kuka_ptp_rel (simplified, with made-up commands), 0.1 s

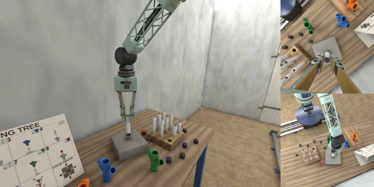R joints -2 64 68 0 48 53, 1012 29 204, -1 0 -100, 78 63 -1, 25. Torso joints 157. Camera 511 494 534, 63 -73 -27, -75 -66 1

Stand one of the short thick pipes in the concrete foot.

PTP_REL {A1 0.00, A2 0.15, A3 0.05, A4 0.00, A5 -0.21, A6 0.00}
GRIP(0.0)
